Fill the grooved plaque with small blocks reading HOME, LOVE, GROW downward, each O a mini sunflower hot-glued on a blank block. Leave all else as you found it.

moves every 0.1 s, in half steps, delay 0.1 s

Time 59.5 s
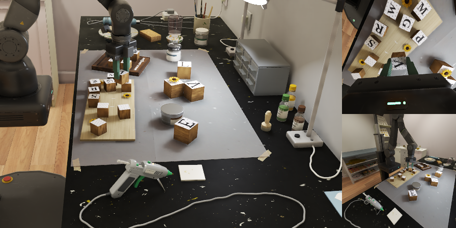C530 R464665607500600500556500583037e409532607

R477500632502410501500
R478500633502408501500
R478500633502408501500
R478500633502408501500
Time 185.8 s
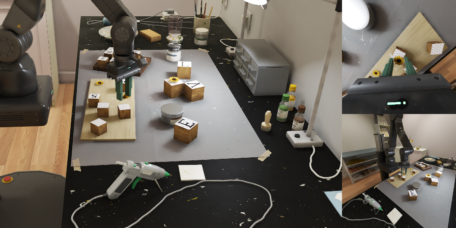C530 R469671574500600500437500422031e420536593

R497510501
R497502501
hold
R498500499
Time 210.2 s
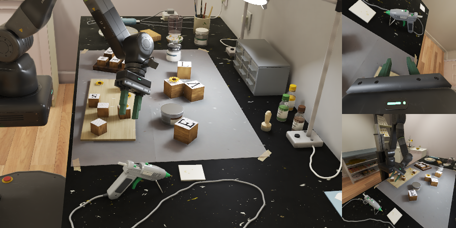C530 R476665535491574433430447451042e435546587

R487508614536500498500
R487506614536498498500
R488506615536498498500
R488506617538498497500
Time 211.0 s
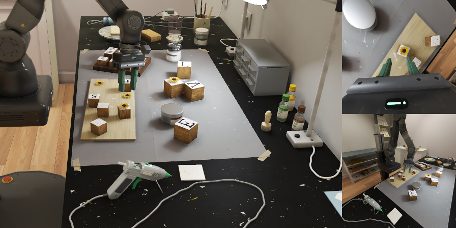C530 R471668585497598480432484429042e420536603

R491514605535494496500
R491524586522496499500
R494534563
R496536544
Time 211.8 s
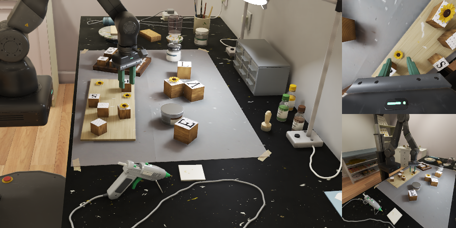C530 R468678611499600500434499425042e422539613

hold
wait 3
R498500499
R498502499
R501516498
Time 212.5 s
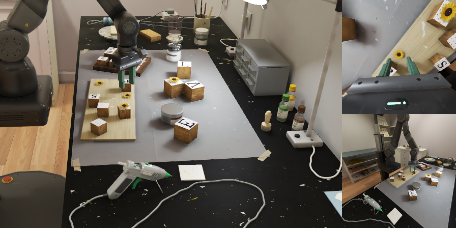C530 R468678612500600500434500425042e422539613

R501532498
R501542498
R498542499
R498532499
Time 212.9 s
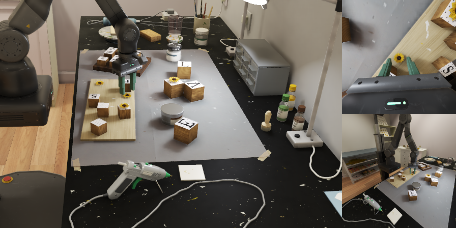C530 R469685611500600500434500425042e428542615

R498520499
R498508499
hold
hold
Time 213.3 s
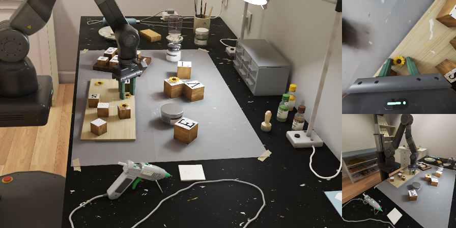C530 R469689611500600500434500425042e432546616

R498498499500500500490
hold
hold
R500498500500500500496
hold
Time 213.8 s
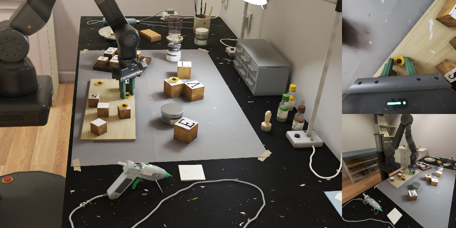C530 R469689611500600500434500425034e432545616

hold
hold
R498496499
R498492499
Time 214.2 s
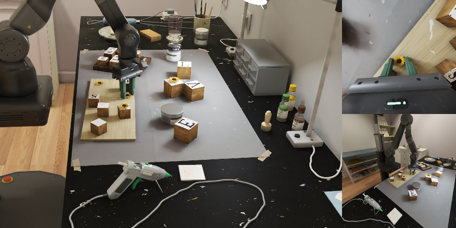C530 R469689611500600500434500425034e432545616

R498492499
R498484499
R498468499
R498468499
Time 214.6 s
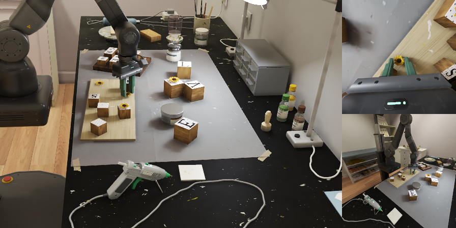C530 R469686611500600500434500425031e430544616

hold
hold
hold
R498498499
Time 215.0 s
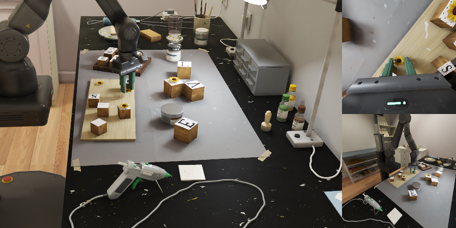C530 R469683611500600500434500425031e427542615

R494490493500502500500
R490478483500506500500
R479458458500514500500
R466440433500522500500
R454442412500528500500
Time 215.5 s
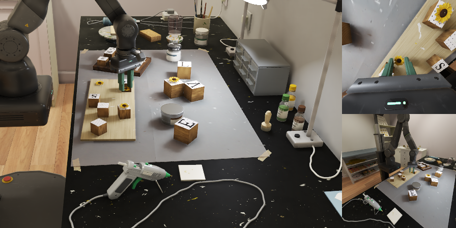C530 R467678607500600500430500428031e422538611

R450458401500532500500
R451478399500532500500
R454494405500530500500
R464510427498524499500
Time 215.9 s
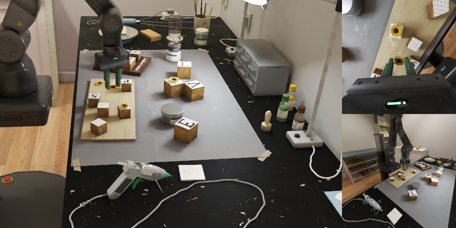C530 R457669587500600501416501446031e409531599

R475520452497516501500
R486522476499508502500
R495518491
hold
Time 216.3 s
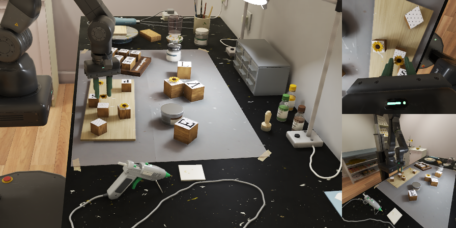C530 R451672575500600501410500457031e411532594

R500502500498500499500
hold
hold
hold
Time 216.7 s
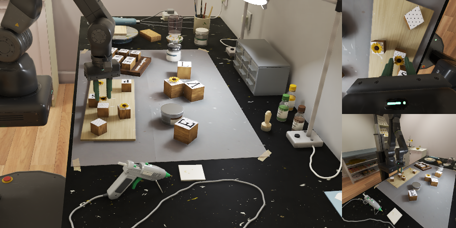C530 R451673575500600500409500458031e412533594

hold
hold
R498500499
hold
hold
R500500500
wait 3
R499510502
R499520502
R499522502
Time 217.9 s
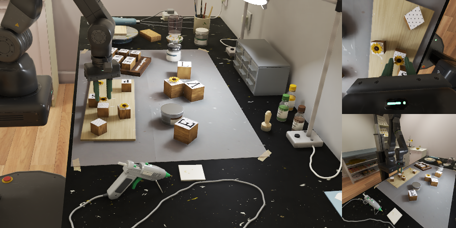C530 R451674575500600500409500458031e413533594

R497520501
R497516501
R500512500500500500512
R500506500
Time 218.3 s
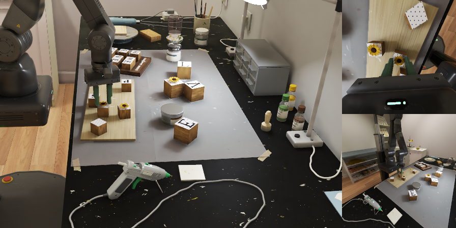C530 R451679575500600500409500458032e418535593

hold
hold
hold
hold
R497478501
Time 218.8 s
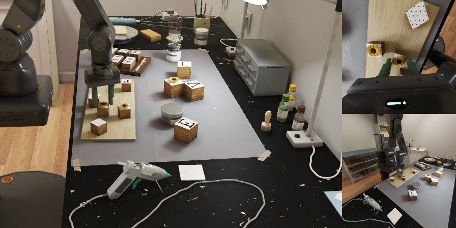C530 R451679575500600500409500458043e419536593

R499456497500500500524
R503440484495498502500
R508440466486498507500
R518462434475496513500
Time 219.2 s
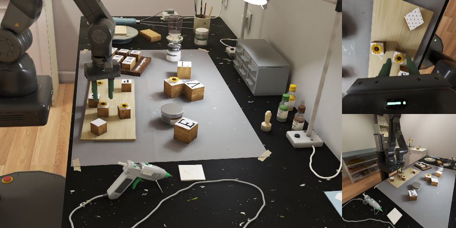C530 R451671574499600499410499457043e411532594

R527486405464494517500
R533500390460492517500
R534500388458492516500
R534500388456492515500
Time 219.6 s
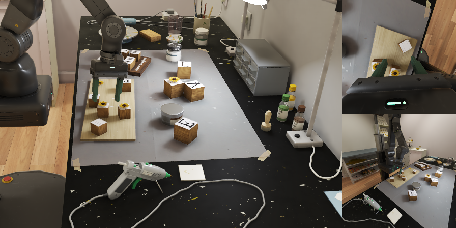C530 R457666555489596475413479456067e416534591

R534498388457490514500
R535498391458488512500
R535498391456486511500
R537498392457484509500
